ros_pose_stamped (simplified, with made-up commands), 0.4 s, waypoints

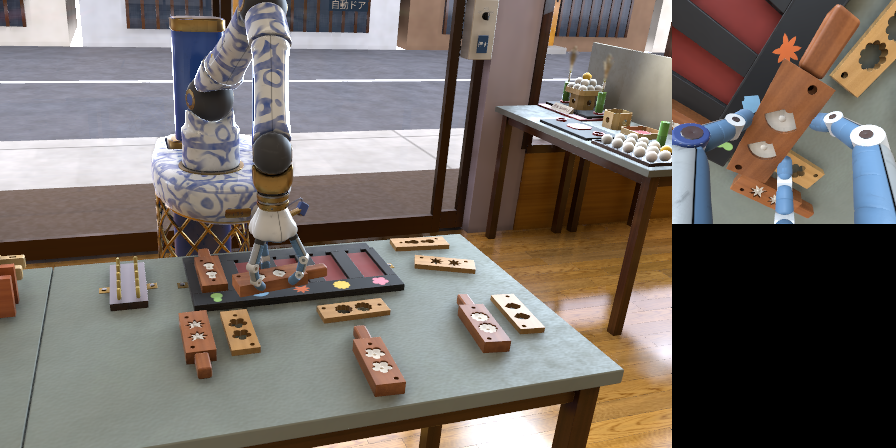R 516 57 78, -2 3 -100, 99 13 -2, 62, tips 0 -44 147, 32 19 146, -32 19 146. Base. Camera 1652 -206 664, -88 30 -37, 30 95 5
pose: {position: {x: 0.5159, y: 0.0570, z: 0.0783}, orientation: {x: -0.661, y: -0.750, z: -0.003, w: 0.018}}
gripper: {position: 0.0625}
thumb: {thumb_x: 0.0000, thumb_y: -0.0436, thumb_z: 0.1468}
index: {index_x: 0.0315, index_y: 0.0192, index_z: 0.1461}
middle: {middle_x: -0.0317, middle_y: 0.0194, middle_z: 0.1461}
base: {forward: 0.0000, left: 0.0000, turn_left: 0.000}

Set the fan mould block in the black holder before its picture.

pose: {position: {x: 0.4684, y: 0.0575, z: 0.0789}, orientation: {x: -0.397, y: -0.917, z: -0.011, w: 0.023}}
gripper: {position: 0.0475}
thumb: {thumb_x: 0.0000, thumb_y: -0.0309, thumb_z: 0.1445}
index: {index_x: 0.0293, index_y: 0.0105, index_z: 0.1448}
middle: {middle_x: -0.0295, middle_y: 0.0106, middle_z: 0.1448}
